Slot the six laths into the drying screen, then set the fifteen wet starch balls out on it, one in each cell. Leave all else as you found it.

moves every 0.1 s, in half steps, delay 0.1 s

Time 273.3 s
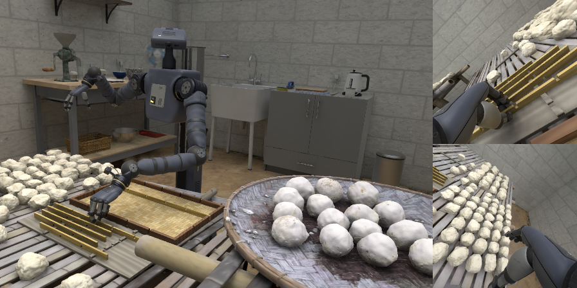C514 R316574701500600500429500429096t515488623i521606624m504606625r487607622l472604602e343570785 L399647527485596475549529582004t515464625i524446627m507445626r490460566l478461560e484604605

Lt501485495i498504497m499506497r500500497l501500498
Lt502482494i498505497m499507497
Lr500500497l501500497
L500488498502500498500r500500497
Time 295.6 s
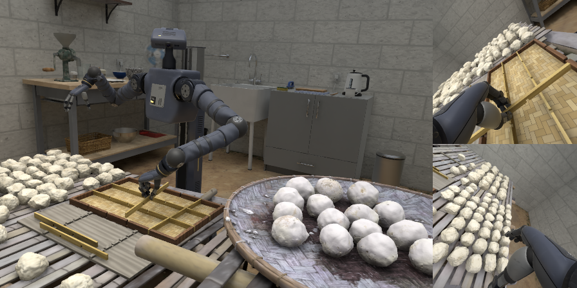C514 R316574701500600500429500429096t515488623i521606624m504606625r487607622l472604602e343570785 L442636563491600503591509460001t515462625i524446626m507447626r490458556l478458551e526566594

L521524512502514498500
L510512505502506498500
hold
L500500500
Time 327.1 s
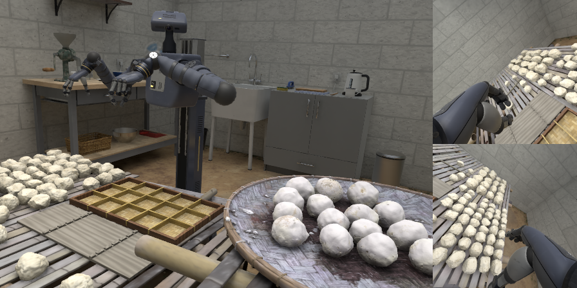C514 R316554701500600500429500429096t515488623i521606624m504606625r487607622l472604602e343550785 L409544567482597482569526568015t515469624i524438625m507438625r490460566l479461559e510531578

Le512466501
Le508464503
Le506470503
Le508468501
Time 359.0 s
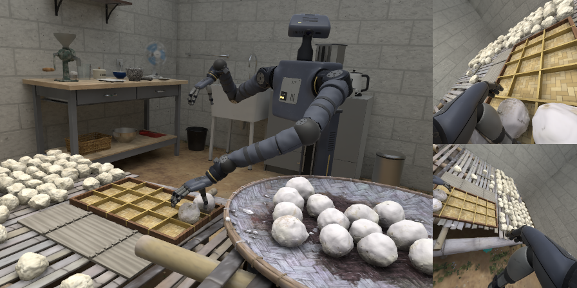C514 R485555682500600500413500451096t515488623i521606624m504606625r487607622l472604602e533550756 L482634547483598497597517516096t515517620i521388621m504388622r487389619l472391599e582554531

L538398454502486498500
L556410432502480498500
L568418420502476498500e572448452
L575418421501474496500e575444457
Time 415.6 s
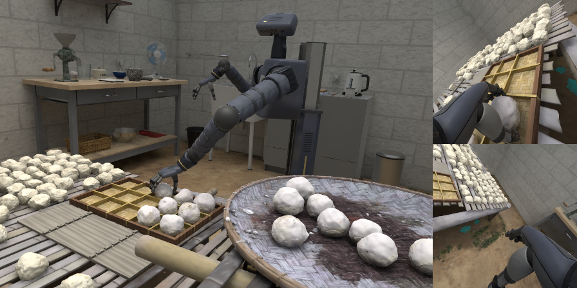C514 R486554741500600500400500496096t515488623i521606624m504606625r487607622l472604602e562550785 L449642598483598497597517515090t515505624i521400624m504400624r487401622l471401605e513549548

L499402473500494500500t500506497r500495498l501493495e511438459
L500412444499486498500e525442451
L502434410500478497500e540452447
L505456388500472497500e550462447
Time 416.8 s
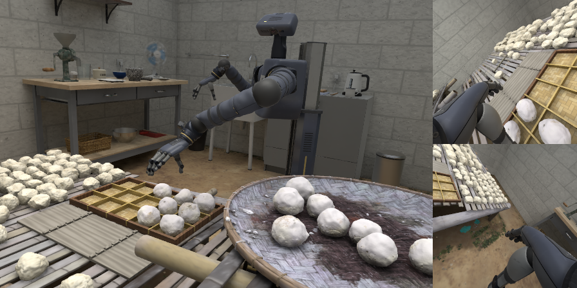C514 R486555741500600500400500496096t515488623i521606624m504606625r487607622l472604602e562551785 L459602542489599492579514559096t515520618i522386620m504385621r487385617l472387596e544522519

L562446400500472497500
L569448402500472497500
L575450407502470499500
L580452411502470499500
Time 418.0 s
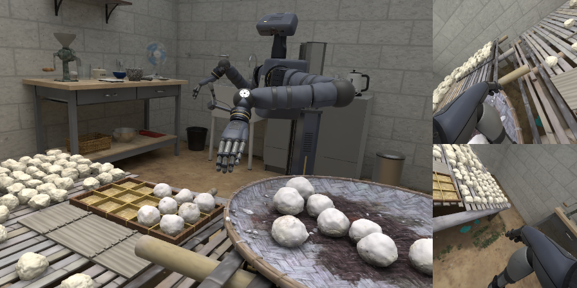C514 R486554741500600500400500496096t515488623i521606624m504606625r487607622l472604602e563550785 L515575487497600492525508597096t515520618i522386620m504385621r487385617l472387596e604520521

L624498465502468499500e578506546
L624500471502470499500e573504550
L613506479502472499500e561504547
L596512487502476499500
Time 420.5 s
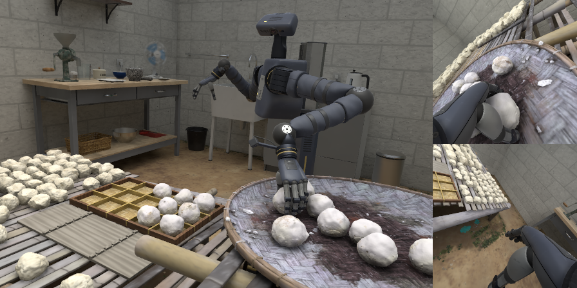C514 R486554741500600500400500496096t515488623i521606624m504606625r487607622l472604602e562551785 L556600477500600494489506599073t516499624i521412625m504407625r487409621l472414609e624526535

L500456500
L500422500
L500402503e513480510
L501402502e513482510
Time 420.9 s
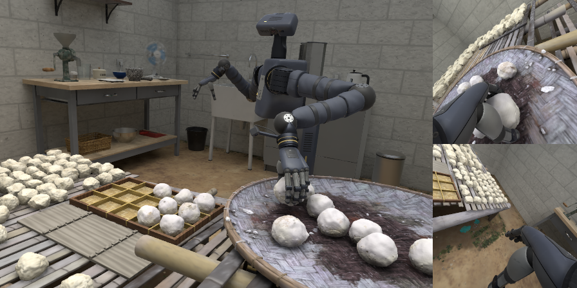C514 R486554741500600500400500496096t515488623i521606624m504606625r487607622l472604602e562550785 L556589477500600495489505599073t516498625i521413625m504408625r487409621l472414609e626524536

L500424500e506484505
L500462500e501494502
L500488500
hold
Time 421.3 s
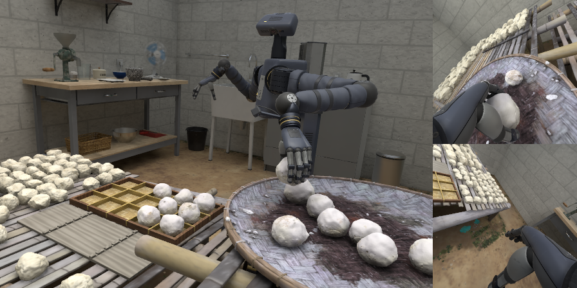C514 R486554741500600500400500496096t515488623i521606624m504606625r487607622l472604602e562550785 L556576477500600495489505599072t516498625i521413625m504408625r487409622l472414609e628521537

hold
L474498505499506498500
L443498508499514498500
L413498514499524498500
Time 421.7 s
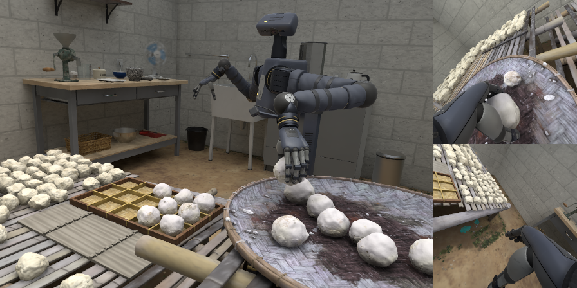C514 R487554741500600500400500496096t515488623i521606624m504606625r487607622l472604602e562550785 L552576478500600494492506600072t516498625i521413625m504408625r487409622l472414609e627521536

L393498521497530500500
L382498533497532500500e435502454
L379500540498534501500e426506456
L378504545497536502500e424500460
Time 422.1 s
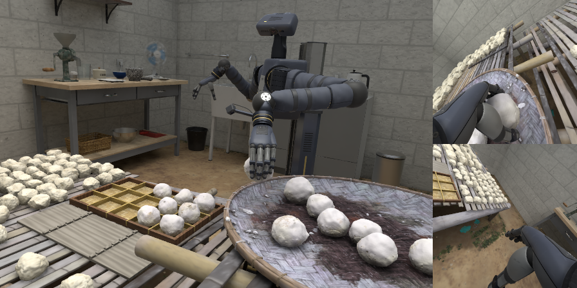C514 R486554741500600500400500496096t515488623i521606624m504606625r487607622l472604602e562551785 L529577483499600493514507599072t516498625i521413625m504408625r487409622l472414609e615520527

L382512550497536502500e422494464
L386520555498534501500e417496468
L389528559498532501500e413498471
L394536566497534502500
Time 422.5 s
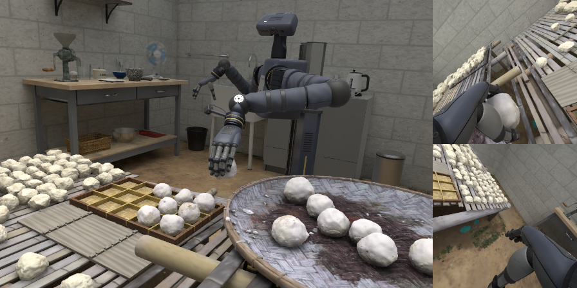C514 R486554741500600500400500496096t515488623i521606624m504606625r487607622l472604602e562550785 L503581494497600492539509592072t516498625i521413625m504408625r487409622l472414609e597520519

L399542569497534502500
L403544571497532502500
L407546576498532501500
L412548580498532501500
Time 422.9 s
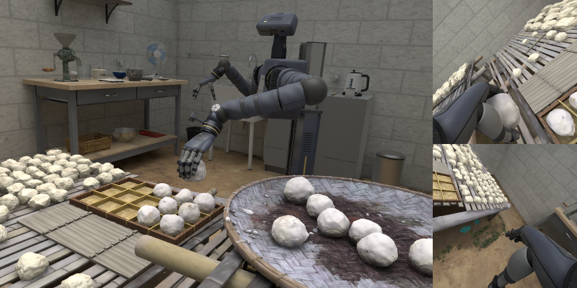C514 R486554741500600500400500496096t515488623i521606624m504606625r487607622l472604602e562551785 L481590509493599491560511579072t516498625i521413625m504408625r487409622l472414609e577519515

L416550582498532504500
L419550585498532504500
L424550588498532501500
L428548593498532501500e404512526
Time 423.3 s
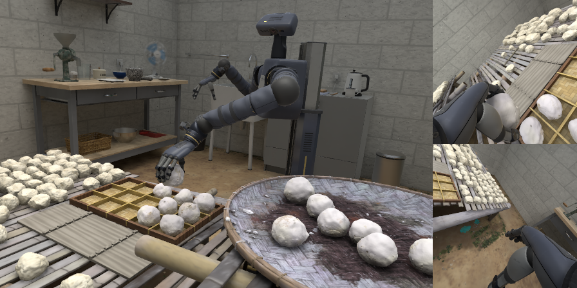C514 R486554741500600500400500496096t515488623i521606624m504606625r487607622l472604602e562551785 L463602527490599492578513562072t516498625i521413625m504408625r487409622l472414609e556520516

L430548596498532504500
L433542599498532504500
L439542605500532503500
L443538607500532503500e422526547
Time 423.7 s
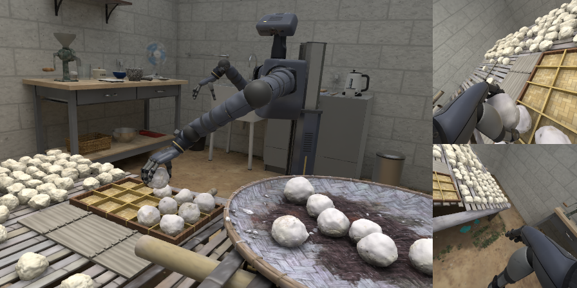C514 R486554741500600500400500496096t515488623i521606624m504606625r487607622l472604602e562551785 L448613549487599493590515541072t516498625i521414625m504408625r487409622l472414609e536524523

L449538607500532503500
L457546598500530503500
L469562581500524503500
L482576549500514503500e466550544
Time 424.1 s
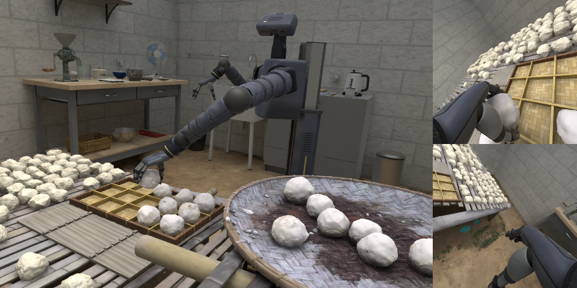C514 R486555741500600500400500496096t515488623i521606624m504606625r487607622l472604602e562551785 L437623571484599497597516519072t516498625i521414625m504408625r487409622l472414609e520531533

L493586518e479556539
L501578502e490552530
L502564499
L502546499
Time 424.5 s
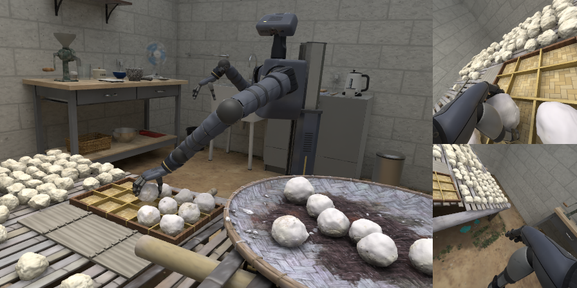C514 R486554741500600500400500496096t515488623i521606624m504606625r487607622l472604602e562551785 L435641576483599497597517516072t516498625i521414625m504408625r487409622l472414609e515543542

L502532499
L500514500
hold
hold
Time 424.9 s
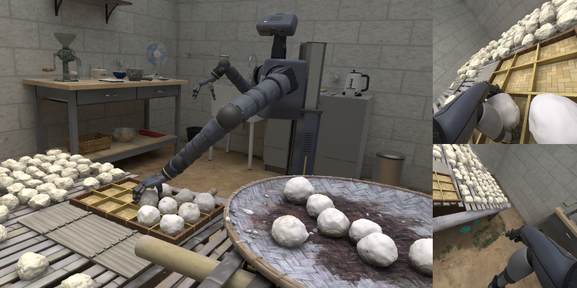C514 R486554741500600500400500496096t515488623i521606624m504606625r487607622l472604602e562551785 L435647575483598497597517516072t516498625i521414625m504408625r487409621l472414609e515549545

hold
L499500498t499491501i499504500m500503500r501500500l500498499
L499494498t499502500i500493500m500494500r501492500l500490497
L499472498t499514498i500481498m500485499r501487499l501485495
L499448498t499517497i500479497m500483498r500483498l500481492
L500420500t500515496i500484496r500487498e503442470
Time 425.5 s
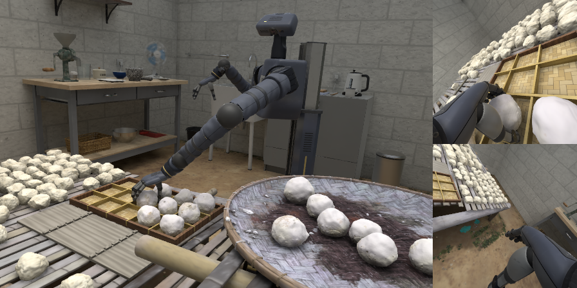C514 R486555741500600500400500496096t515488623i521606624m504606625r487607622l472604602e562551785 L435643575483598497597517516090t515505624i521401625m504399625r488400621l472402606e515547544

L504402495500498500500e508430464
L513400467500488500500t500502499i500498499l500497498e523432455
L527414439500478497500
L539434410500466497500
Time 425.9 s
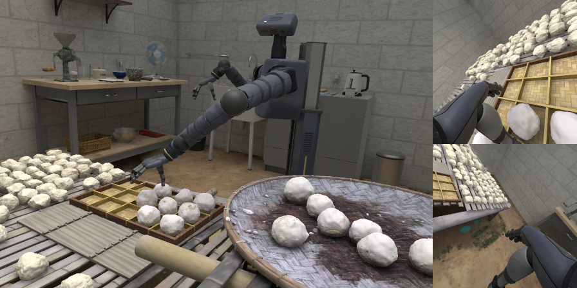C514 R486555741500600500400500496096t515488623i521606624m504606625r487607622l472604602e562551785 L437623570483598496596518522096t515516621i521390622m503390624r488390620l472392600e518534536

L550452391500458497500
L558460385502456496500e566470455
L562456390502456496500e565466460
L565452395502456499500
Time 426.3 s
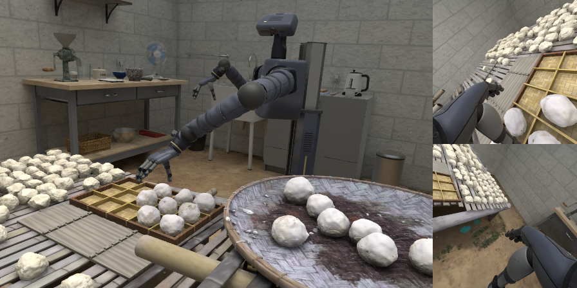C514 R486554741500600500400500496096t515488623i521606624m504606625r487607622l472604602e562551785 L448612547487599492585515550096t515516621i521390622m503390624r488390620l472392600e531526525

L571448398502456499500
L576446402500456497500
L580446406500456497500
L580444411500458497500
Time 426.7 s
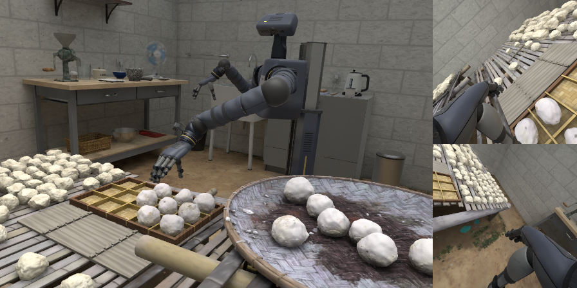C514 R486554741500600500400500496096t515488623i521606624m504606625r487607622l472604602e562551785 L464601525491599490564514575096t515516621i521390622m503390624r488390620l472392600e548521518

L586444414502458499500
L591444418502456499500
L595446420502456499500
L597450423502456499500
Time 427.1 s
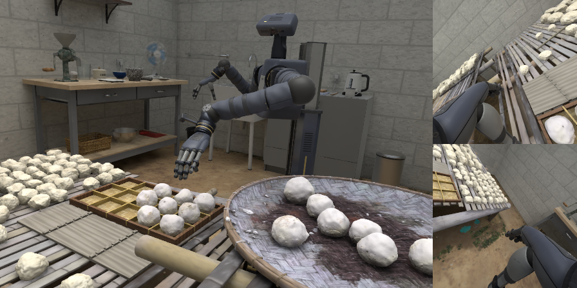C514 R487554741500600500400500496096t515488623i521606624m504606625r487607622l472604602e562551785 L484588507495599489537512592096t515516621i521390622m503390624r488390620l472392600e568519515

L601454425503456498500
L607458429503456498500e581508514
L610462433502456499500e581516516
L615470440502454499500
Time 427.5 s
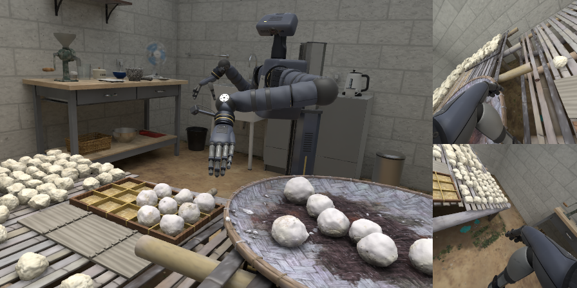C514 R486555741500600500400500496096t515488623i521606624m504606625r487607622l472604602e562551785 L506579491499600490505510599096t515516621i521390622m503390624r488390620l472392600e586519516

L619478442502454499500
L624488448502452499500
L626496454502452499500e563508527
L628500460503452500500e564512531
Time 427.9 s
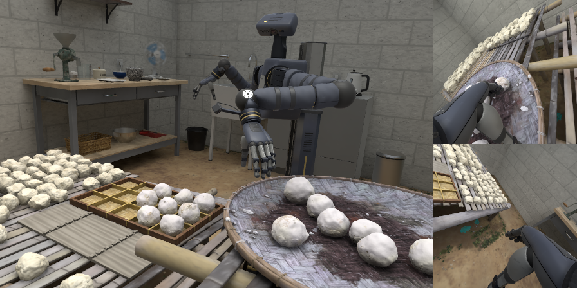C514 R486554741500600500400500496096t515488623i521606624m504606625r487607622l472604602e562551785 L533575479502600492470508595096t515516621i521390622m503390624r488390620l472392600e602521521

L630500466501454502500e561508534
L632500472501454502500e561502537
L633500479502454499500e552506535
L620504486502456499500e547510535
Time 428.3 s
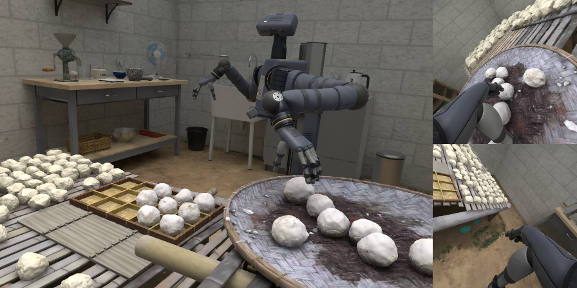C514 R487554741500600500400500496096t515488623i521606624m504606625r487607622l472604602e562551785 L562575472503600495439506579096t515516621i521390622m503390624r488390620l472392600e616522528

L602510492501462502500
L568524496500476500500
L533532500500490500500
L510522500
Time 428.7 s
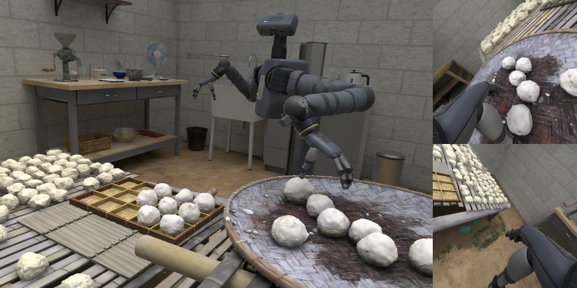C514 R487554741500600500400500496096t515488623i521606624m504606625r487607622l472604602e562551785 L580578471504600496422505563096t515516621i521390622m503390624r488390620l472392600e625524535

hold
hold
hold
L495530496t500491503i500508503m501509501r500508502l500509506
L491560494t500487503i500511503m501513501r500512502l500512507
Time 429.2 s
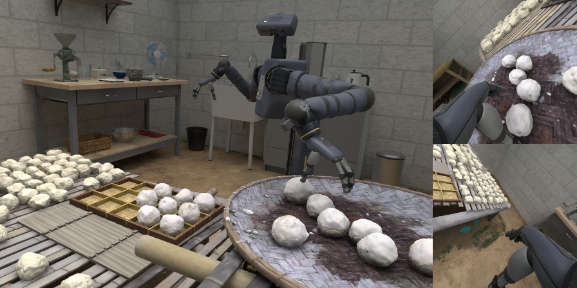C514 R487554741500600500400500496096t515488623i521606624m504606625r487607622l472604602e562551785 L581580471504600497422505562096t515516621i521390622m503390624r488390620l472392600e625525535

L492576496i500510503
L496578498t500494501i500508501m500510501r500512500l500506503
L500562500500498500500i500513501m500513501r500512500l501510503
L500540500i500513500m500513500r500512500l500511503
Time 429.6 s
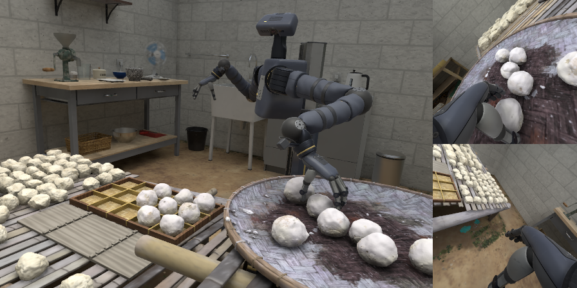C514 R486554741500600500400500496096t515488623i521606624m504606625r487607622l472604602e562551785 L580595470504600497422505563086t515504624i521402625m504403625r488403622l472404606e622527533

L498520501500500500500t500512497i500512500m500512500r500513500l500509502e497510500
Li500510500m500505500r500505500l500506500e502506503
Li500505500m500505500r500505500l500504500
Lt500503499i500501500m500501500r500504500l500504500
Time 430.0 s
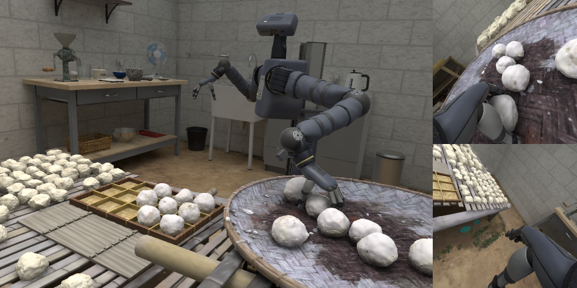C514 R486554741500600500400500496096t515488623i521606624m504606625r487607622l472604602e562551785 L580601470504600497422505562080t515512622i521416625m504417625r488417621l472416609e621529533

L500500500t500495502i500501500m500501500r500505500l500503500
Li500505500m500505500
Lt500489503
hold
